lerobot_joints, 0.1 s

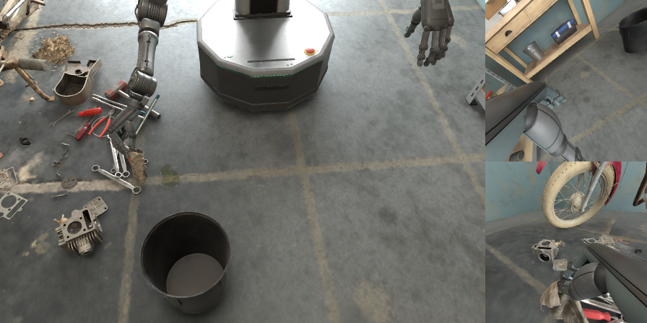R joints -7 24 88 -16 -42 102, 539 -545 150, 58 14 -81, 29 -95 5, 0, tips 22 49 149, 30 62 150, 8 57 149, -12 52 65, -27 51 59. L joints 2 60 143 45 -89 44, 448 408 473, 0 0 -100, -100 0 0, 114, tips 18 13 147, 25 -124 148, 5 -125 149, -15 -125 145, -33 -123 122. Torso joints 257. Camera 1343 -205 1208, -57 5 -82, 8 100 0
{"right_j1.pos": -6.8, "right_j2.pos": 24.3, "right_j3.pos": 88.1, "right_j4.pos": -15.5, "right_j5.pos": -42.2, "right_j6.pos": 102.4, "right_grip.pos": 0, "right_thumb_x.pos": 22.2, "right_thumb_y.pos": 48.9, "right_thumb_z.pos": 149.0, "right_index_x.pos": 30.2, "right_index_y.pos": 62.2, "right_index_z.pos": 150.2, "right_middle_x.pos": 8.2, "right_middle_y.pos": 56.7, "right_middle_z.pos": 149.2, "right_ring_x.pos": -11.9, "right_ring_y.pos": 51.8, "right_ring_z.pos": 65.3, "right_little_x.pos": -26.7, "right_little_y.pos": 50.6, "right_little_z.pos": 59.4, "left_j1.pos": 2.5, "left_j2.pos": 59.8, "left_j3.pos": 142.5, "left_j4.pos": 45.0, "left_j5.pos": -89.3, "left_j6.pos": 43.9, "left_grip.pos": 100, "left_thumb_x.pos": 17.9, "left_thumb_y.pos": 12.6, "left_thumb_z.pos": 147.0, "left_index_x.pos": 25.1, "left_index_y.pos": -124.1, "left_index_z.pos": 148.4, "left_middle_x.pos": 4.8, "left_middle_y.pos": -124.5, "left_middle_z.pos": 149.1, "left_ring_x.pos": -14.9, "left_ring_y.pos": -125.3, "left_ring_z.pos": 144.6, "left_little_x.pos": -33.4, "left_little_y.pos": -123.0, "left_little_z.pos": 122.4, "t1.pos": 257.0}

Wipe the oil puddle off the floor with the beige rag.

{"right_j1.pos": -6.6, "right_j2.pos": 26.0, "right_j3.pos": 86.5, "right_j4.pos": -15.0, "right_j5.pos": -41.4, "right_j6.pos": 104.1, "right_grip.pos": 0, "right_thumb_x.pos": 20.7, "right_thumb_y.pos": 73.8, "right_thumb_z.pos": 138.7, "right_index_x.pos": 24.7, "right_index_y.pos": 46.7, "right_index_z.pos": 144.3, "right_middle_x.pos": 6.0, "right_middle_y.pos": 47.2, "right_middle_z.pos": 143.1, "right_ring_x.pos": -12.0, "right_ring_y.pos": 52.0, "right_ring_z.pos": 65.3, "right_little_x.pos": -25.7, "right_little_y.pos": 49.6, "right_little_z.pos": 60.5, "left_j1.pos": 2.5, "left_j2.pos": 59.7, "left_j3.pos": 142.5, "left_j4.pos": 45.0, "left_j5.pos": -89.3, "left_j6.pos": 43.8, "left_grip.pos": 100, "left_thumb_x.pos": 17.9, "left_thumb_y.pos": 12.6, "left_thumb_z.pos": 147.0, "left_index_x.pos": 25.1, "left_index_y.pos": -124.1, "left_index_z.pos": 148.4, "left_middle_x.pos": 4.8, "left_middle_y.pos": -124.5, "left_middle_z.pos": 149.1, "left_ring_x.pos": -14.9, "left_ring_y.pos": -125.3, "left_ring_z.pos": 144.6, "left_little_x.pos": -33.4, "left_little_y.pos": -123.0, "left_little_z.pos": 122.4, "t1.pos": 257.0}
